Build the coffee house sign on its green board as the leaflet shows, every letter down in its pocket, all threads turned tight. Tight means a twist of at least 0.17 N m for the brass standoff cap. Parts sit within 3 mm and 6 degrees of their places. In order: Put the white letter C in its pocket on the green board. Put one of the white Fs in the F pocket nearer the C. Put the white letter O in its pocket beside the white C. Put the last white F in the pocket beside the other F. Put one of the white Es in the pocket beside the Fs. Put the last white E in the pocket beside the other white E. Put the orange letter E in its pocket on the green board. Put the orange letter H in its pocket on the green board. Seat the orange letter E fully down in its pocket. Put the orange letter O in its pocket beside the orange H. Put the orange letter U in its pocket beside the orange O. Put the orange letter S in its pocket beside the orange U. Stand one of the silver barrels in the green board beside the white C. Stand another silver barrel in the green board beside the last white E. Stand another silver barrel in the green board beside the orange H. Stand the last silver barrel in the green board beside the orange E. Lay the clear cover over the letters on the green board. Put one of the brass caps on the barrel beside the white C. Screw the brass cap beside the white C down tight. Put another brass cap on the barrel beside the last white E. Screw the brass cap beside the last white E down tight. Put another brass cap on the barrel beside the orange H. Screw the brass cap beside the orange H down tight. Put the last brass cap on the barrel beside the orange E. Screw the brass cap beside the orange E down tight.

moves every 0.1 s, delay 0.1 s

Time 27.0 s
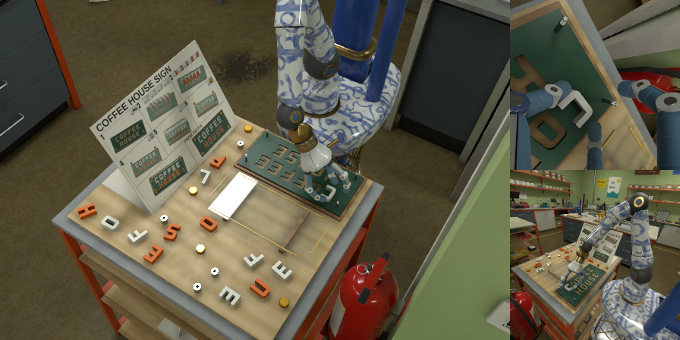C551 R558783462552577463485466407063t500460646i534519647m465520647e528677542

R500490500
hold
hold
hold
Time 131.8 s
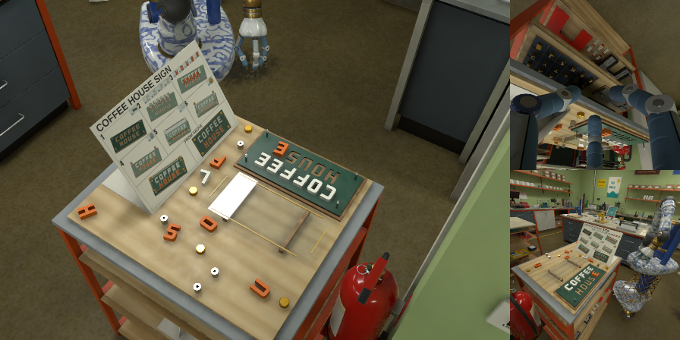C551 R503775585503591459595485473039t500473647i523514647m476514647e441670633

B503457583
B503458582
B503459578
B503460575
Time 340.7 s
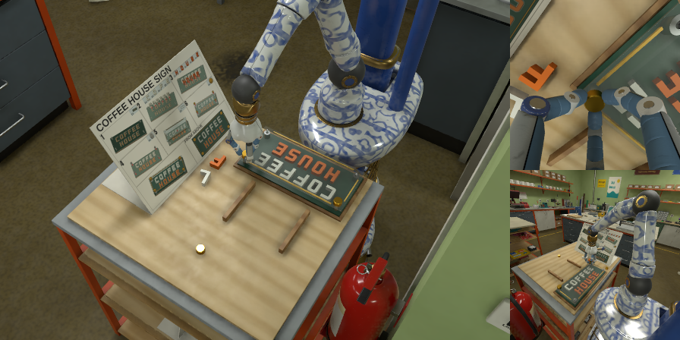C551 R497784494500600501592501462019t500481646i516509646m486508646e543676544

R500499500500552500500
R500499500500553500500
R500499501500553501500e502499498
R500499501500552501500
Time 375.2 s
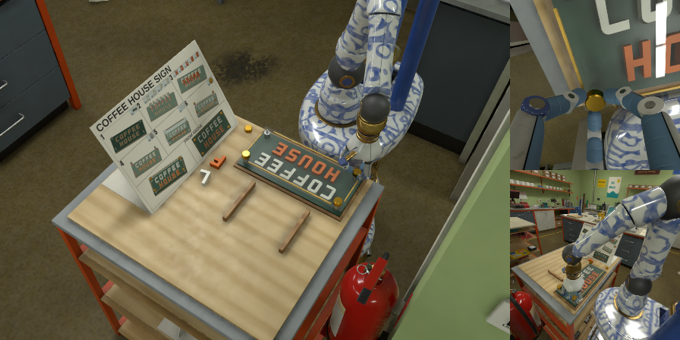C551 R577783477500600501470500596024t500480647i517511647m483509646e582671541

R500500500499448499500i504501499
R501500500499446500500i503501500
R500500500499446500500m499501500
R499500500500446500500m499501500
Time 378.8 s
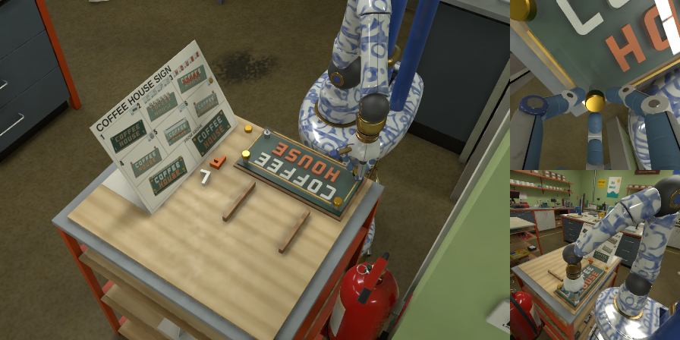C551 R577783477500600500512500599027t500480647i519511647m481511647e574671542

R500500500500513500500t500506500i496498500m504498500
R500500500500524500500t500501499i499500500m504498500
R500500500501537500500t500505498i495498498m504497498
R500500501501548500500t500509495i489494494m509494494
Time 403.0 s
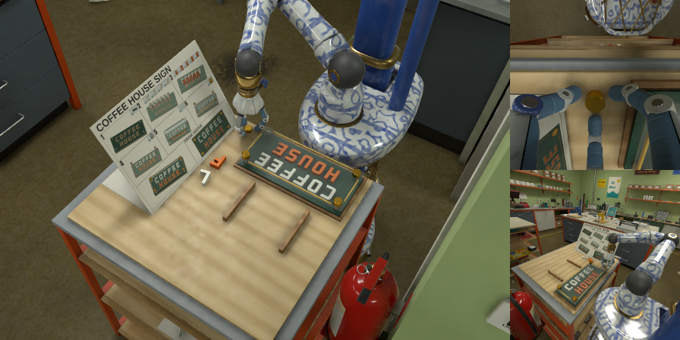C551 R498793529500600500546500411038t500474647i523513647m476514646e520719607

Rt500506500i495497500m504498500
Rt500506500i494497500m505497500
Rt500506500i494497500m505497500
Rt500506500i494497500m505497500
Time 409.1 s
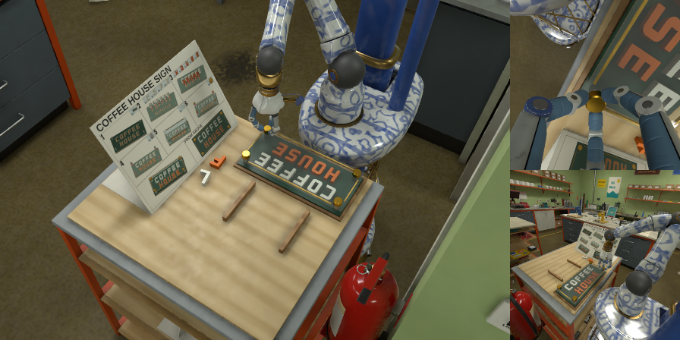C551 R513783519500600499437499422019t500483646i517507647m485510646e536690592

R498500501500555499500i480493490m513489492e526476474
R498500501501555499500
R498500501500555499500e525481471
R499500502500555499500
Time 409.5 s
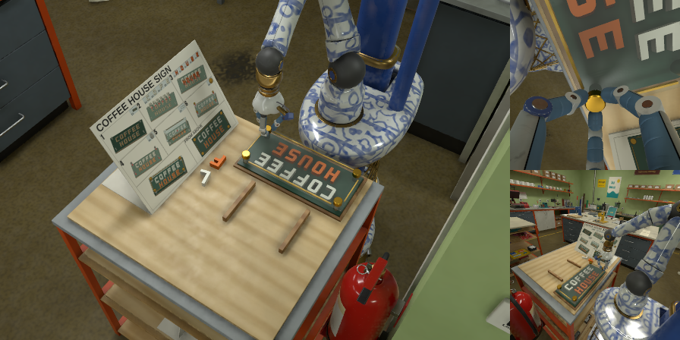C551 R513783519500600499400500494019t500482647i517507647m485509646e548679581

R499500502500554499500e523486470
R499500502501554499500e521489470
R498500502501555499500
R499500502500553499500e515494477
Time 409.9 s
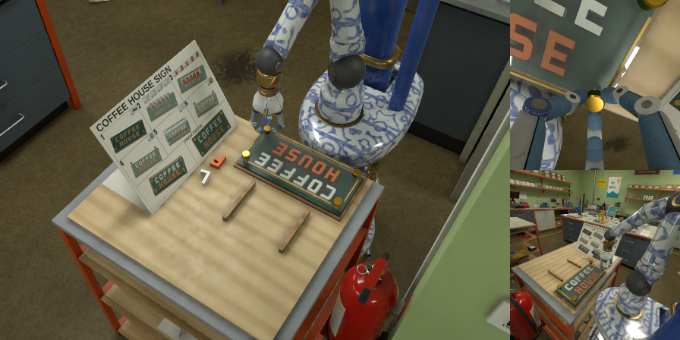C551 R512783519500600499428501569019t500481647i516506647m485508646e558673568

R499500502500545500500t501516493i481495491m513491493
R499500502501535500500e506498491
R499500502501520500500
R500500502500507500500t501516493i484494492m516493492
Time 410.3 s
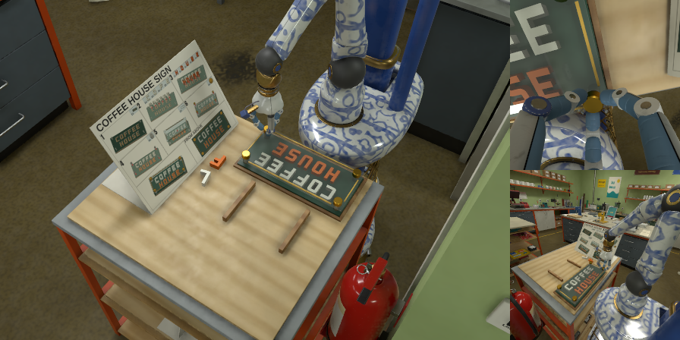C551 R512783519500600499481501598019t500481647i513507646m483507646e563671560

hold
hold
R500500500500500500500
Ri486493492
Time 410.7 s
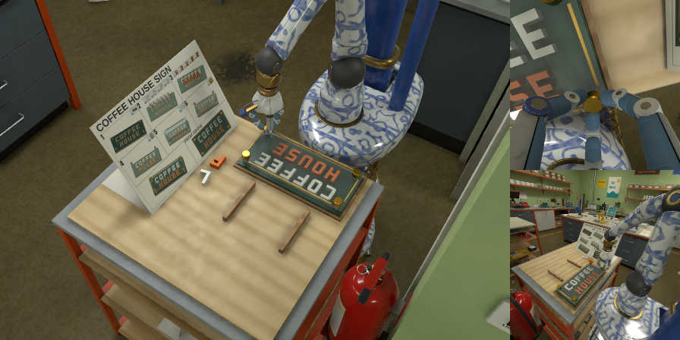C551 R512783519500600499484501599019t500481647i513508646m482507646e563671560

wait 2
R500500500500500500500
hold
Ri486491491m517492491
hold
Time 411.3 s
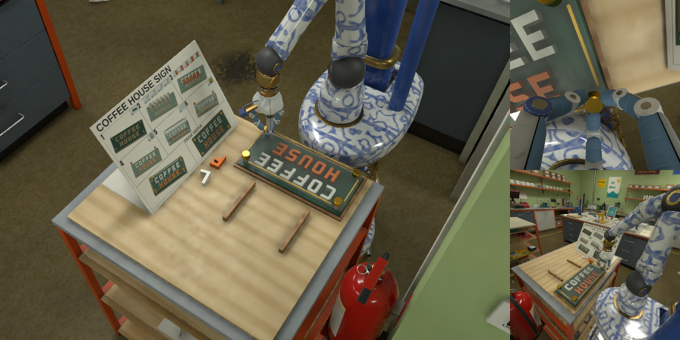C551 R512783519500600499485501599022t500480647i515508647m481508647e563671560

Ri486492492m516493492
Rt500507497i493496497m508496497
Rt500499500i500500501m500499500
Ri501501500m499500500
Rt500499500i501501500m499501500
Rt500499499i502501499m499502499
Rt500497500i503502500m498502500
Rt500491500i508505500m493506500
Rt500493500i508505500m494505500
Rm497503500
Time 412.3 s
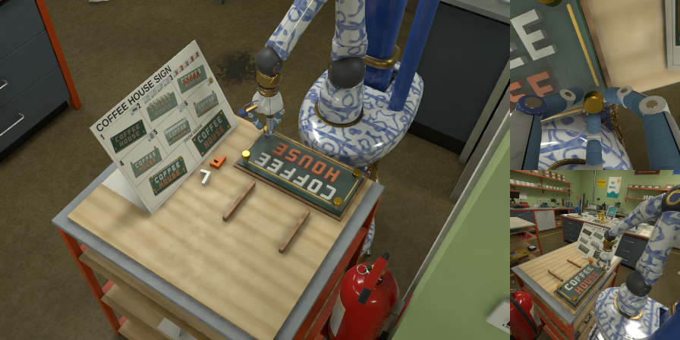C551 R512783519500600499485501599034t500474647i520511647m477512647e563671560

Rm500501500
hold
hold
R501500501500499500500
R502500501500496500500
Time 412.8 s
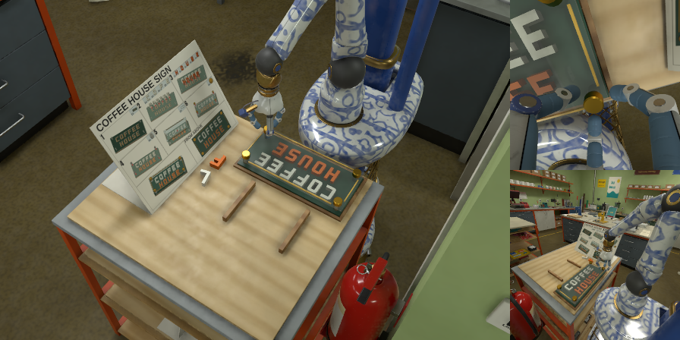C551 R512783519500600499484501599040t500472647i524514647m476514647e563671560

R502500501500489500500
R501500500500479500500
R500500500500467500500e493502509
R500500500500456500500
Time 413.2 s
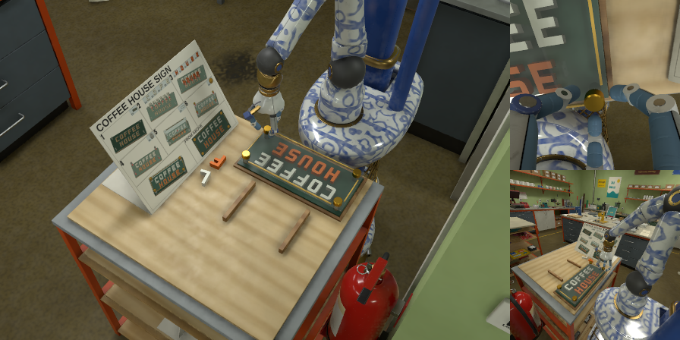C551 R513783519500600499461501592040t500472647i524514647m476514647e563671562

R500500500500450501500e486506520
R500500500500448501500
R500500500500448501500e480511528
R500500500500448501500
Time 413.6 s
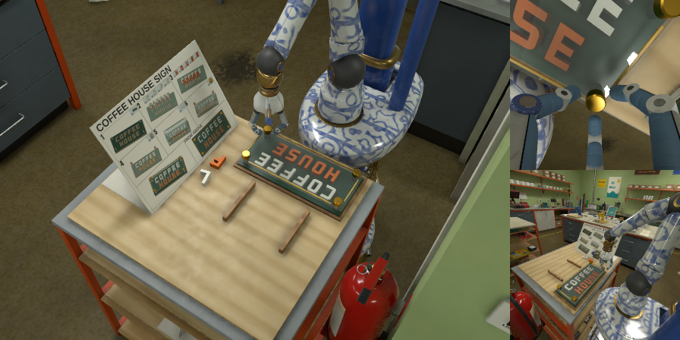C551 R513783519500600499409500541040t500472647i524514647m476514647e557674570

R500500500500448500500
R501499499500448500500e474519529
R500499499500448501500
R500500500500449501500e474523526
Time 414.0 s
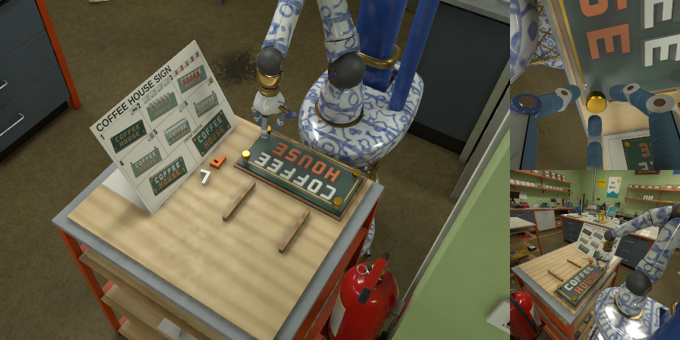C551 R513783519500600499407499464040t500472647i524514647m476514647e547681583

R501500500500448501500
R500500500500448501500
R500500500500449501500e474527518
R500500499500448501500
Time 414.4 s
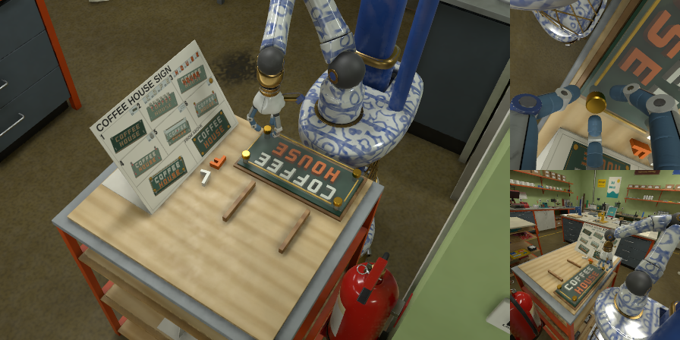C551 R513783519499600499460499408040t500472647i524514647m476514647e536691593

R500500500500448501500e476529514
R500500500500448501500
R500500500500448501500e479529508
R500500499500449501500
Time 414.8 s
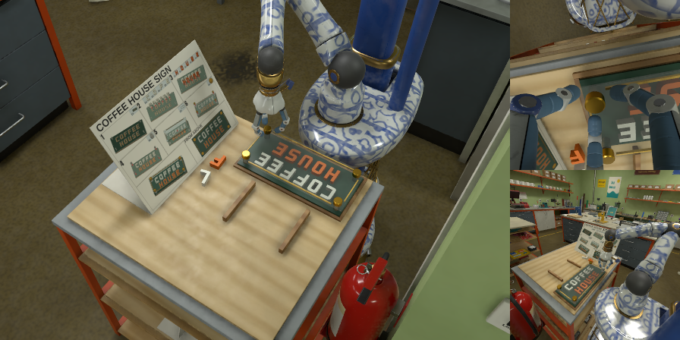C551 R513783519500600498537498407040t500472647i524514647m476514647e525704600

R500499499500448501500e480529504
R500499500500448501500
R500500500500448501500e487520501
R500500500500448502500e494509499
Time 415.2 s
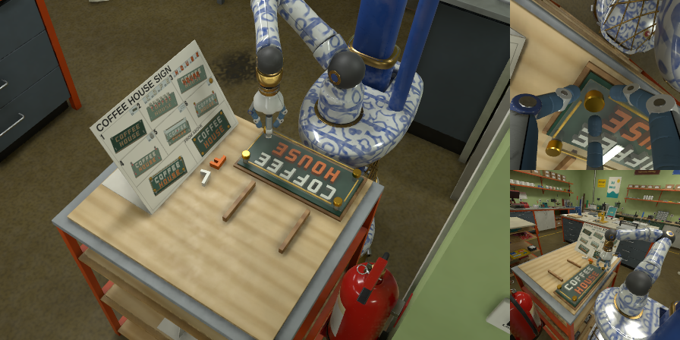C551 R513783519500600498592499461040t500472647i524514647m476514647e517717602

R501500500500448502500e499500499
R501500500500448501500e500499500
R500500500500454501500e499501499
R500500500500462501500e501498499
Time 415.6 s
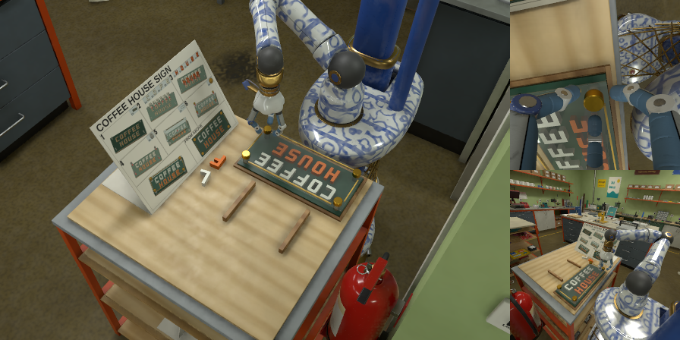C551 R513783519500600498593500537040t500472647i524514647m476514647e515719602

R500500500500476501500e504492499
R500500500500490500500
hold
hold
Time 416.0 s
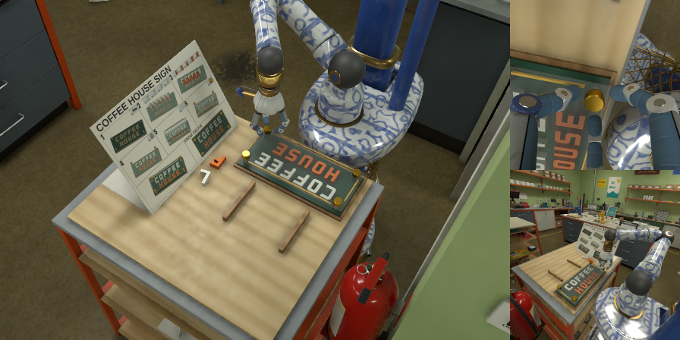C551 R513783519500600499578501563040t500472647i524514647m476514647e516717602

R500500500500502500500t500504500i497498500m503498500
R499500500500503500500t500506500i496497500m504498500
R499499500500503500500t500506500i496497500m505498500
R500499500500502500500t500506500i495497500m505498500
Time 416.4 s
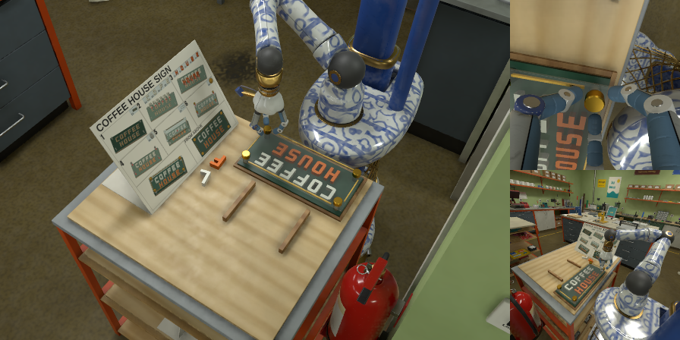C551 R513783519500600498579501561033t500476647i522512647m478512647e516717602

R500500500500502500500t500506500i495498500m504497500
R500500500500504500500t500506500i495498500m504497500
R500500500500512500500t500501500i495497500m504497500
R500500500500522500500t500500499i498498500m505497500
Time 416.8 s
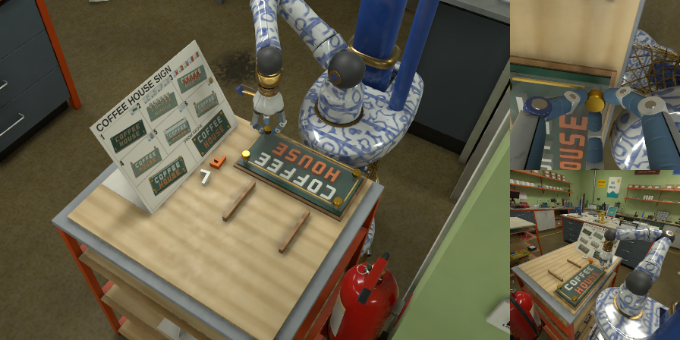C551 R513783519500600498583501556023t500481648i517510647m483510647e516716602

R500500500501536499500t500506498i496498498m504498498
R500500500501547499500t500512495i489495494m509494494e516475494
R500500500500552499500t500516493i483492491m515490491
R501500501500553499500t500515493i483492491m515488491
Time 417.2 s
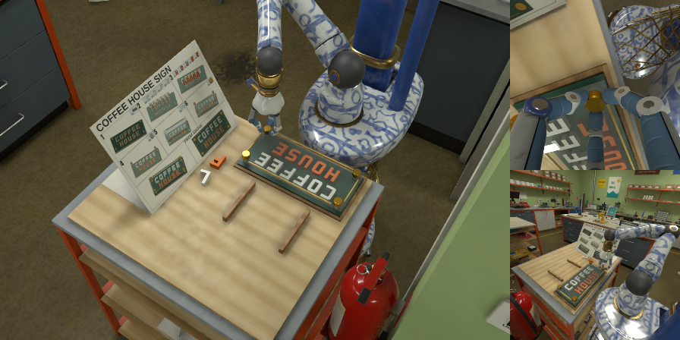C551 R512783519500600499600500501020t500482647i516508647m485510646e522708600

R501500500500554499500i483492491e523471489
R501500500500553499500
R500500500500553498500i484493491m515489491
R500500500500554498500e524473481
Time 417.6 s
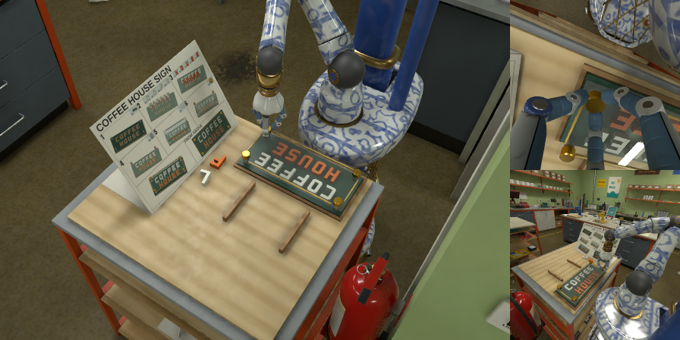C551 R513783519500600499570499428019t500483647i515508646m484510646e532695595

R500499500500554499500
R500500500501553499500e525476477
R500500500501553498500
R500500500500553499500
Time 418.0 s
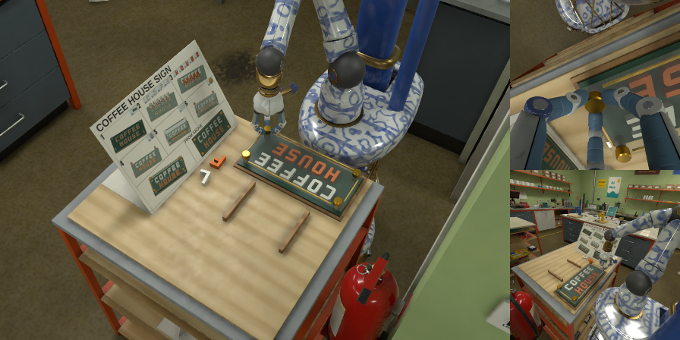C551 R513783519500600499496499400019t500483647i515508646m485510646e543683586

R500500500500553499500m515487490e525482473
R500500501500553499500
R499500501500553499500
R500500500500553499500e519489473
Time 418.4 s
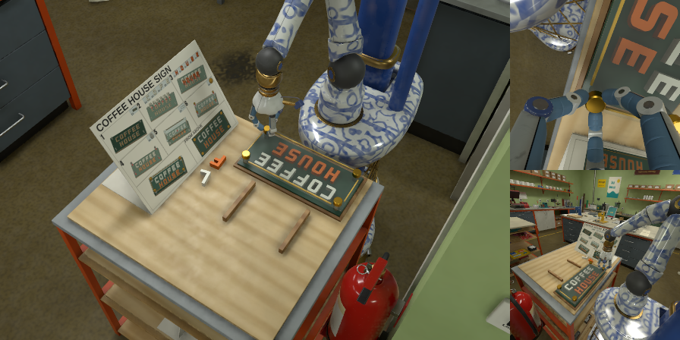C551 R513783519500600498425499434019t500483647i516509646m485509646e554675573

R500500501500553499500i483493491m514488492
R499499501501553499500e513495480
R499499501501553499500
R499500501500553499500
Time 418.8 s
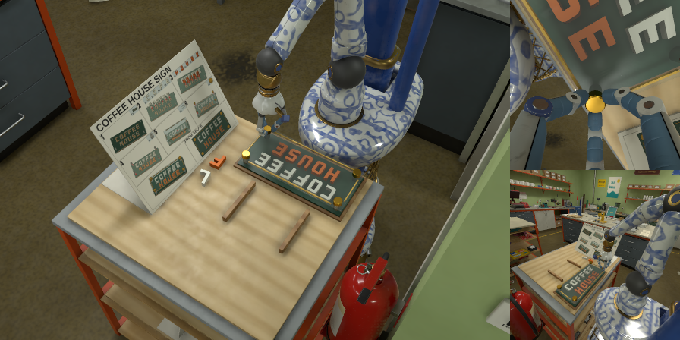C551 R513783519500600499400500509019t500483647i516509646m485509646e562671562

R499500501500553499500
R499500501500553499500
R500500501500553499500
R500499501501552499500
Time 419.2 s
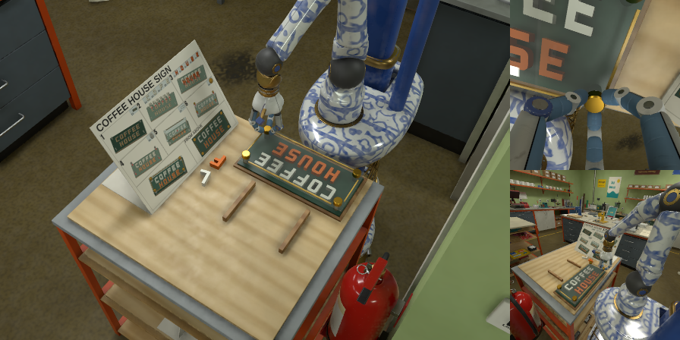C551 R513783519500600498437502578019t500482647i515509646m484508646e565671557

R500499501501544499500
R500500501500533500500
R500500501500519500500
R500499501
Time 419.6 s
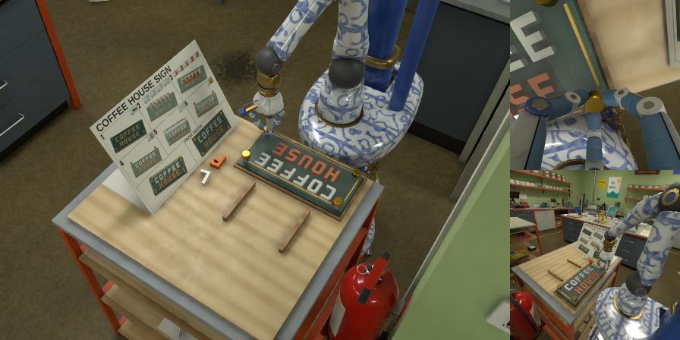C551 R513783519500600498492502600019t500482647i515509646m484508646e566670555

hold
hold
R500500501500498500500t500511495i489494494m512492493
R500500501500495500500t500504498i496498498m504497498
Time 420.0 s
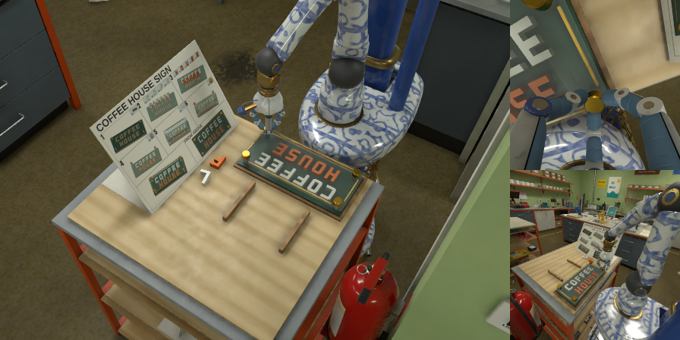C551 R513783519500600498495502600019t500482647i515509646m484508646e566670555

R500499501500485501500t500499500i501500500m499500500
R500499501500474501500t500499500i501501500m499501500e498500507
R500500501500462501500t500499500i502501500m499501500
R500500500500452501500t500499500i502501500m499502500
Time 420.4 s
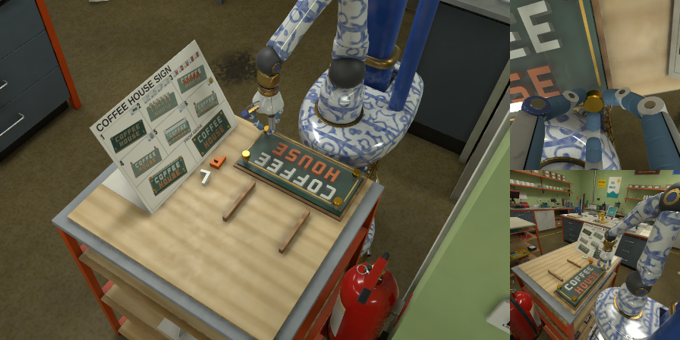C551 R513783519500600498467502594023t500479648i516510646m482508647e566670556

R500500500500448501500t500496499i504502500m497503500
R500500500499448501500t500496499e495501509
R500500500499448501500t500497499m498502500
R500500500500448501500t500499500
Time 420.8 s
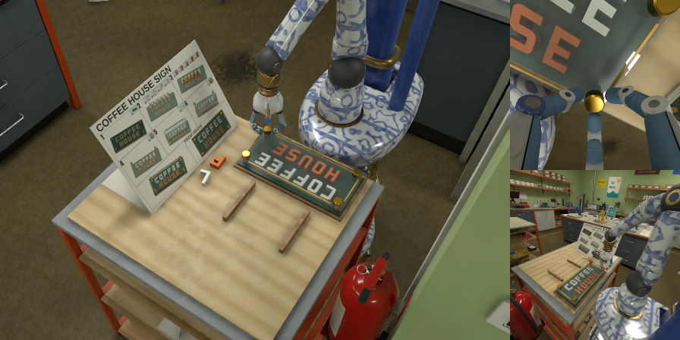C551 R513783519500600498410501544031t500476647i519512646m480511647e564671559

R501499500500448501500t500501500e491503514
R500499500500448501500
R500500500499448501500e485507522
R500500499499448501500
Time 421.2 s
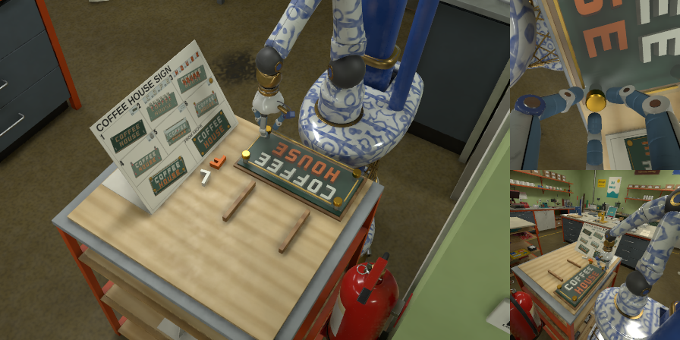C551 R513783519500600498406499467031t500476647i520512646m479512647e561672565

R500500500500448501500e479511528
R500500500500448501500
R500500500500448501500
R500500500500448501500
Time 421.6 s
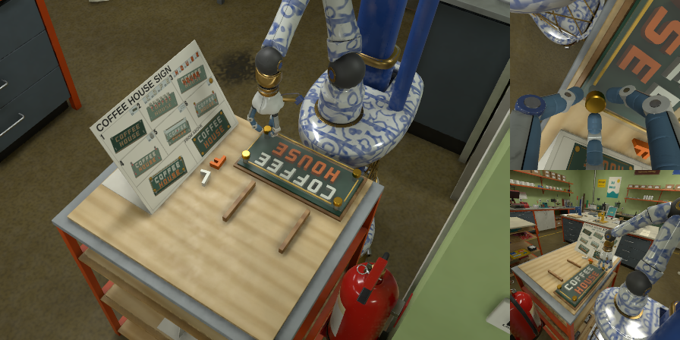C551 R513783519501600498457498410031t500476647i520512646m479512647e552677577

R501499499499448501500e474522528
R500499499499448501500
R500500500500449502500
R500500500500449502500e474526520
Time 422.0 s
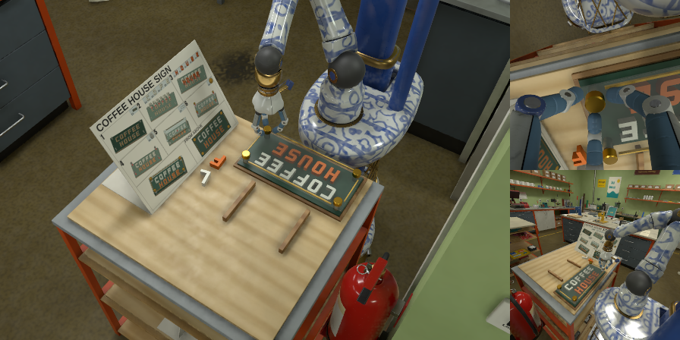C551 R513783519501600498534497406031t500476647i520512646m479512647e540686589

R500500500500448501500
R500500500500448501500
R501500499499448501500e478529513
R501500500499448501500
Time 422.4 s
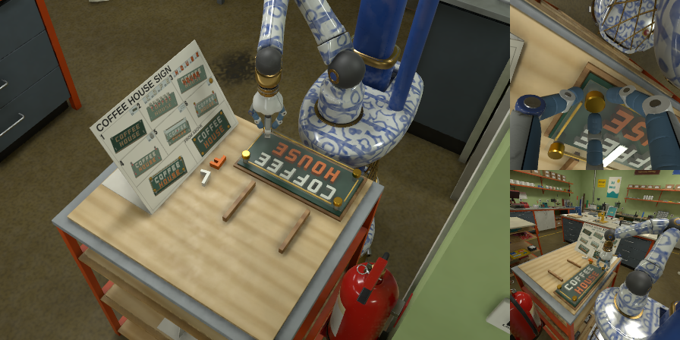C551 R513783519501600498591498458031t500476647i520512646m479512647e530697596

R499500500500449502500e478529509
R500500499500449502500
R500500500500456501500
R500500500500467501500
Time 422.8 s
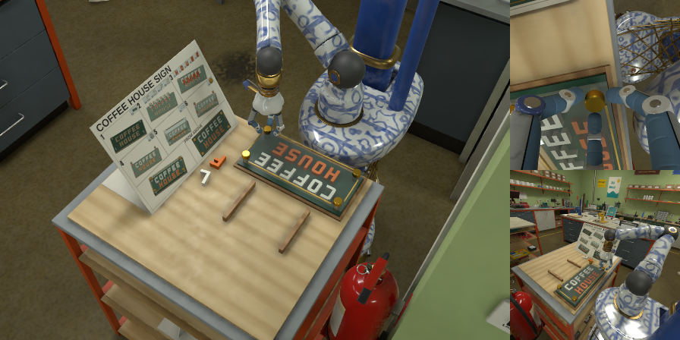C551 R513783519501600499594500533031t500476647i520512646m479512647e520711601

R500500500500482501500
R500500500500494500500
hold
hold
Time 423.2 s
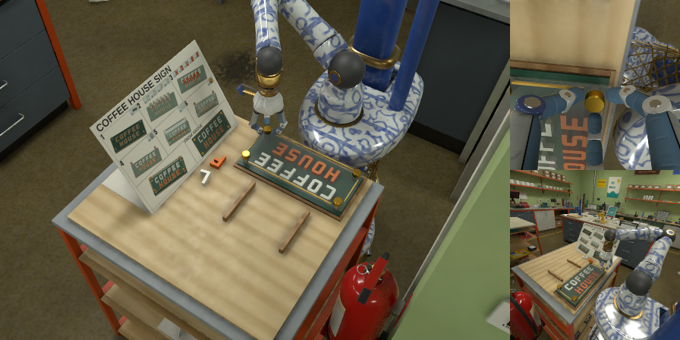C551 R513783519501600499584500554031t500476647i520512646m479512647e517715601

R500499500500502500500t500503500i499499501m503499500
R500499500500503500500t500505500i497498501m505498500
R500500500500503500500t500505500i496498500
R500500500500504500500t500505500i495497500m505497500
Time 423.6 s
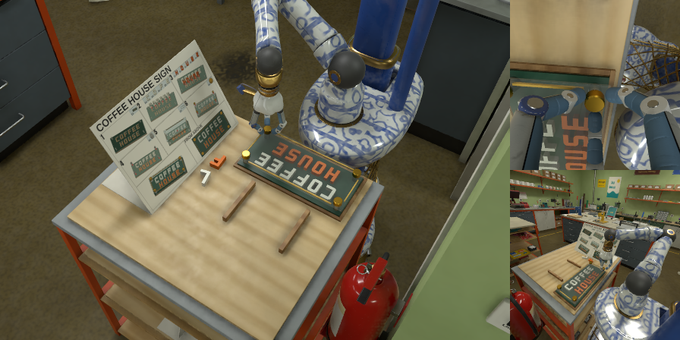C551 R513783519501600499586500552026t500480647i519511647m482510647e518714601

R501500500500512500500t500501500i495497500m505497500e502496499
R501500500500523499500t500501499i499499499m501499499
R500500500500536499500t500507497i493496496m507496496
R500500500501547499500t500512495i487494493m512492493e518474493
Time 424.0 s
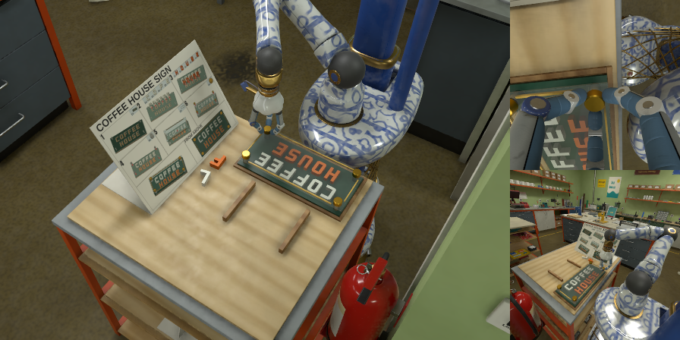C551 R513783519501600498596500528022t500480647i517509647m484510647e519712601

R500500500501551499500t500515493i483492490m516490490
R500500500501552499500i483492491m515490491
R501499500500553499500e522472488
R501499500500553499500t500513494
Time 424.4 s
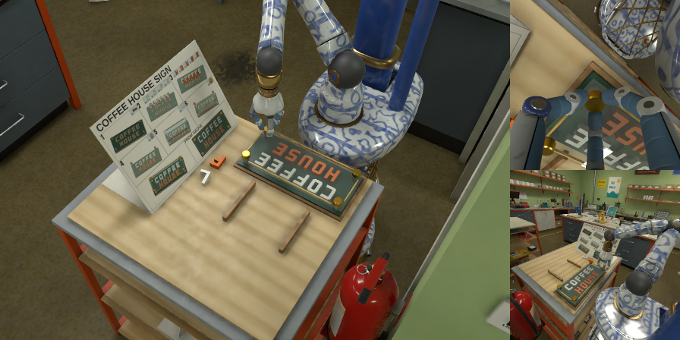C551 R513783519500600499588499453019t500482646i516509646m485509646e528699597

R500500501500552499500
R500500500501552498500e524475481
R500499500501552498500
R500499500501552499500e524477478
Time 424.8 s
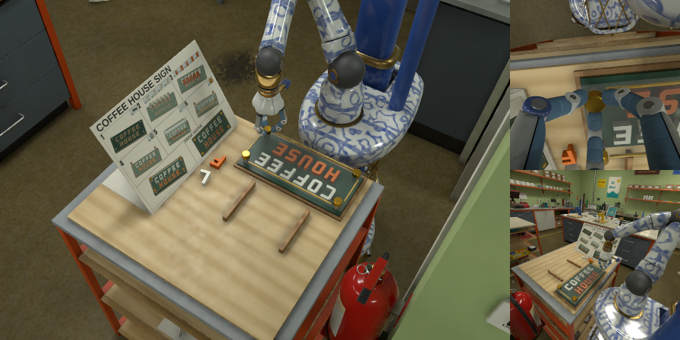C551 R512783519501600499528499404019t500482646i515509646m485509646e538687589

R501500500500552499500
R500500501500552499500
R500500501501552499500
R500500500501552499500e522486473
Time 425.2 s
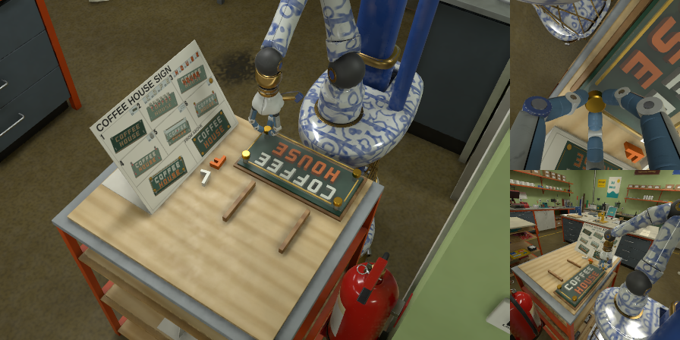C551 R513783519501600499451499413019t500483646i515509646m485509646e550678578

R500499500500552499500
R500499501500551499500
R500500501501552499500
R500500501501552499500e512495481
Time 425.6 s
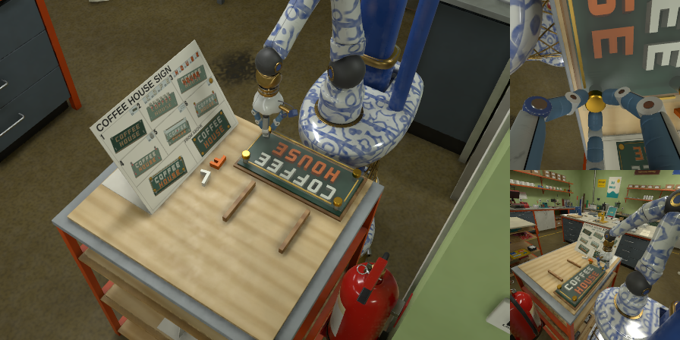C551 R513783519501600498404500473019t500483646i516509646m485509646e559672566

R500500501500552499500
R499499501500552499500
R500499500501552499500
R500500501501552499500
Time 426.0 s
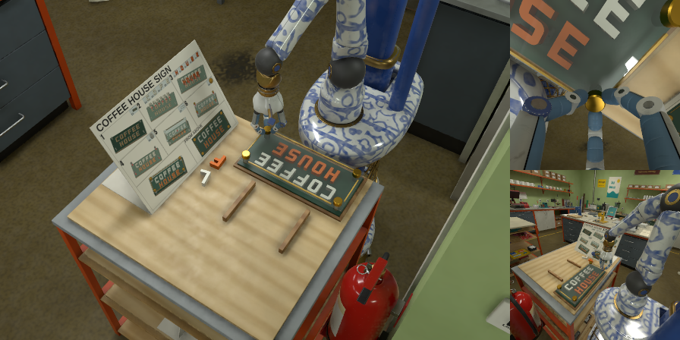C551 R513783519501600498414502550019t500482646i516508646m485509646e564671558

R499500501500552499500
R499499501501551499500
R500499501501543499500
R500500500500533500500
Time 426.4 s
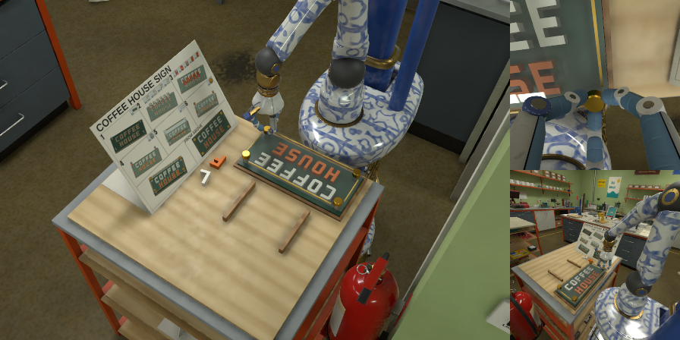C551 R513783519501600498473502596019t500482647i515508646m485508646e566670555

R499499501500519500500
R499499501
hold
hold
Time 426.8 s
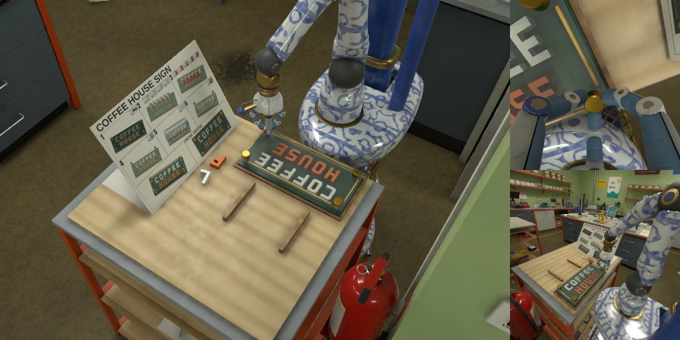C551 R513783519501600498497502600019t500482647i515508646m485508646e566670555

R500500501500498500500t500507497i492496496m508496497
R500500501500495500500t500501500i499500500m501500500
R499499501500486501500t500499500i501500500m499500500e498500505
R500500500500475501500t500499500i501501500m499501500
R500500500500462501500t500499499i502501499m499501499
